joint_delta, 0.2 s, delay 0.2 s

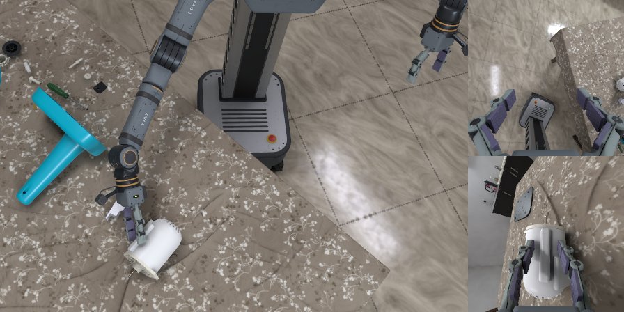R joints 42 27 35 -113 36 5, 748 -450 98, 84 13 -53, -40 -51 -76, 45. L joints 27 98 127 101 -87 -111, 423 335 426, 39 -3 -92, 48 -85 23, 106. Torso joints 719. Camera 1162 -366 1549, -41 13 -90, 7 99 11

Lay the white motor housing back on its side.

R412532649467526609500 L505488501494489502500
